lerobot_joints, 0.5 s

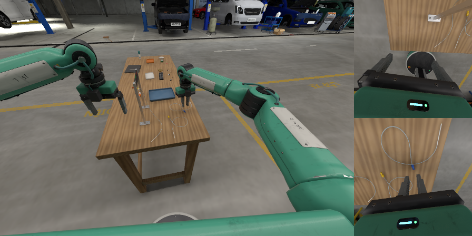R joints 87 13 -86 55 -93 95 -158, 743 -93 71, -8 -3 -100, 33 -94 0, 20. L joints 106 52 -89 112 -76 99 -119, 520 247 223, 0 0 -100, 0 -100 0, 110. Torso joints 591. Camera 139 -3 536, 72 -4 -69, -6 -100 0
{"right_j1.pos": 86.6, "right_j2.pos": 13.0, "right_j3.pos": -85.9, "right_j4.pos": 54.7, "right_j5.pos": -93.0, "right_j6.pos": 94.8, "right_j7.pos": -157.8, "right_grip.pos": 18, "left_j1.pos": 105.7, "left_j2.pos": 52.4, "left_j3.pos": -88.7, "left_j4.pos": 112.1, "left_j5.pos": -76.0, "left_j6.pos": 99.0, "left_j7.pos": -119.0, "left_grip.pos": 100, "t1.pos": 590.6}

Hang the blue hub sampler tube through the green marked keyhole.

{"right_j1.pos": 86.5, "right_j2.pos": 11.9, "right_j3.pos": -86.0, "right_j4.pos": 53.2, "right_j5.pos": -93.3, "right_j6.pos": 94.3, "right_j7.pos": -158.6, "right_grip.pos": 18, "left_j1.pos": 105.6, "left_j2.pos": 52.4, "left_j3.pos": -88.7, "left_j4.pos": 112.1, "left_j5.pos": -76.0, "left_j6.pos": 99.0, "left_j7.pos": -119.0, "left_grip.pos": 100, "t1.pos": 590.6}
